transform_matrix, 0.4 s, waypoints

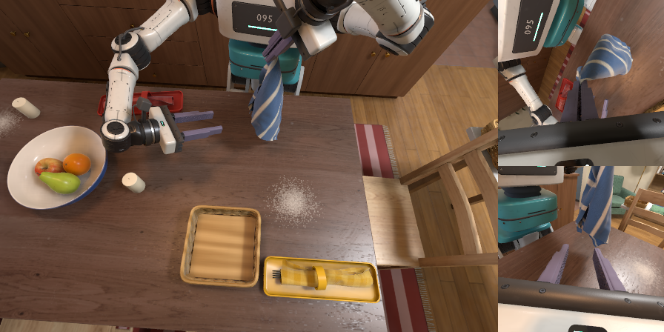R 470 -92 185, -59 71 -38, 77 64 0, 50. L 393 48 385, -33 -37 -87, 58 64 -50, 3. Base. Camera 854 82 754, -42 -7 -90, -19 98 2
right matrix: -0.244 0.771 -0.589 0.470 0.290 0.637 0.714 -0.092 0.925 0.003 -0.379 0.185; gripper: 0.050
left matrix: -0.741 0.582 -0.335 0.393 0.671 0.640 -0.373 0.048 -0.003 -0.502 -0.865 0.385; gripper: 0.003
base: 0.000 0.000 0.000

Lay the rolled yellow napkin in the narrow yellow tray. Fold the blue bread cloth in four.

right matrix: -0.244 0.771 -0.589 0.467 0.290 0.637 0.714 -0.090 0.925 0.003 -0.379 0.185
left gripper: 0.006
